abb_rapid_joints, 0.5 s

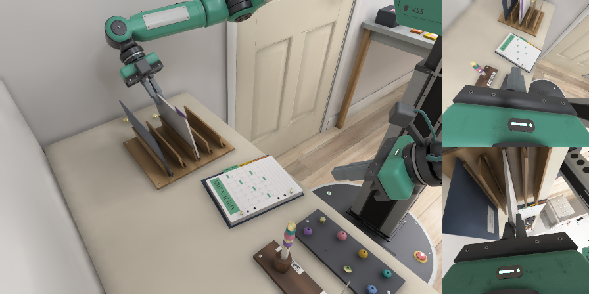R joints 24 51 -13 65 90 -101 -91, 535 -511 156, -9 65 -75, -98 6 17, 5. L joints 91 36 -128 120 34 -12 -138, 461 9 220, 14 -73 -67, -98 -18 0, 0. Torso joints 768. Base. Camera 851 152 617, -46 -58 -67, -77 64 -2
T_ROB_R: MoveAbsJ [23.7,50.7,-13.1,65.0,90.4,-101.0,-91.1], vmax, fine, tool0;
T_ROB_R: g_MoveTo 4.5;
T_ROB_L: MoveAbsJ [91.4,36.0,-127.9,119.6,33.8,-12.2,-137.6], vmax, fine, tool0;
T_ROB_L: g_MoveTo 0.0;
Set_torso [768.0];
Set_base [0.0,0.0,0.0];

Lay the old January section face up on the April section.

T_ROB_R: MoveAbsJ [25.6,49.6,-12.3,79.4,92.4,-102.5,-75.0], vmax, fine, tool0;
T_ROB_R: g_MoveTo 0.2;
T_ROB_L: g_MoveTo 0.3;
Set_base [-0.1,0.1,0.0];
